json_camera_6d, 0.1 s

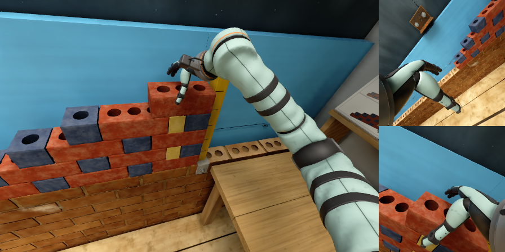R -46 -108 480, -54 60 59, -22 -78 58, 81, tips 12 -21 97, 18 101 97, 3 101 99. L -490 121 -57, -13 74 66, 35 66 -67, 81, tips 13 10 103, 18 -89 104, 3 -90 105. Base. Head -22 23. Camera 1191, 13 -74 -66
{"right": {"position": [-0.046, -0.108, 0.480], "rotation": [-0.811, -0.188, -0.553, -0.218, -0.781, 0.585], "gripper": 0.081, "thumb": [0.012, -0.021, 0.097], "index": [0.018, 0.101, 0.097], "middle": [0.003, 0.101, 0.099]}, "left": {"position": [-0.490, 0.121, -0.057], "rotation": [0.926, -0.143, 0.348, 0.352, 0.658, -0.665], "gripper": 0.081, "thumb": [0.013, 0.010, 0.103], "index": [0.018, -0.089, 0.104], "middle": [0.003, -0.090, 0.105]}, "base": [0.000, 0.000, 0.000], "head": [-0.385, 0.402]}

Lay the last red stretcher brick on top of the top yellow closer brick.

{"right": {"position": [-0.079, -0.097, 0.446], "rotation": [-0.811, -0.187, -0.555, -0.220, -0.781, 0.585], "gripper": 0.081, "thumb": [0.012, -0.022, 0.097], "index": [0.018, 0.100, 0.098], "middle": [0.003, 0.101, 0.099]}, "left": {"position": [-0.490, 0.121, -0.057], "rotation": [0.926, -0.143, 0.348, 0.352, 0.658, -0.666], "gripper": 0.081, "thumb": [0.013, 0.010, 0.103], "index": [0.018, -0.089, 0.104], "middle": [0.003, -0.090, 0.105]}, "base": [0.000, 0.000, 0.000], "head": [-0.385, 0.402]}
